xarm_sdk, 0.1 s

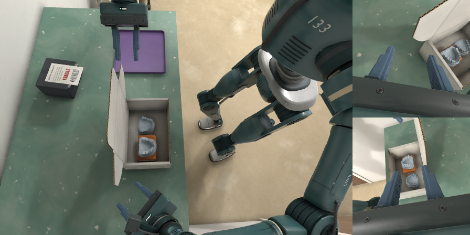R 536 -52 285, 19 78 -59, 97 -24 -1, 35. L 610 284 160, 44 -63 -65, -82 -58 1, 54. Base. Camera 544 308 744, -17 -33 -93, -96 28 8
right.set_servo_cartesian([535.8, -52.0, 284.9, -178.6, -53.6, 74.8])
right.set_gripper_position(270)
left.set_servo_cartesian([609.7, 283.6, 159.7, 179.2, -49.8, -54.2])
left.set_gripper_position(420)
base.move(0.0, 0.0, 0.0)

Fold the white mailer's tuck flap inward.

right.set_servo_cartesian([565.1, -53.5, 302.8, -178.2, -56.6, 74.5])
left.set_servo_cartesian([609.8, 283.9, 159.5, 179.2, -49.8, -54.2])
base.move(-0.1, -0.1, 0.0)
